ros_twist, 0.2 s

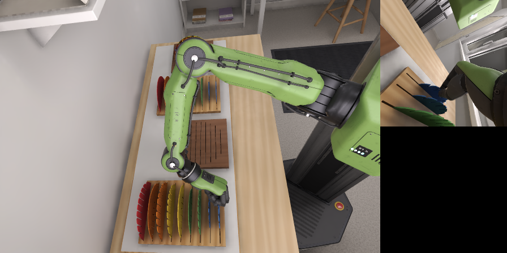R 413 -275 80, 36 33 -87, -51 85 11, 0, tips 15 40 125, 17 54 126, 6 44 74, -10 40 66. Base. Camera 542 -149 843, -35 -42 -84, -59 79 -15

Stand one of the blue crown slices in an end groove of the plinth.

twist: {linear: {x: -0.001, y: -0.002, z: 0.000}, angular: {x: 0.00, y: 0.00, z: 0.00}}
gripper: {position: 0.000}
thumb: {thumb_x: 0.002, thumb_y: 0.018, thumb_z: -0.003}
index: {index_x: 0.001, index_y: -0.010, index_z: -0.006}
middle: {middle_x: 0.000, middle_y: -0.002, middle_z: -0.010}
ring: {ring_x: 0.000, ring_y: 0.000, ring_z: -0.008}
cmd_vel: {linear: {x: 0.000, y: 0.000}, angular: {z: 0.00}}
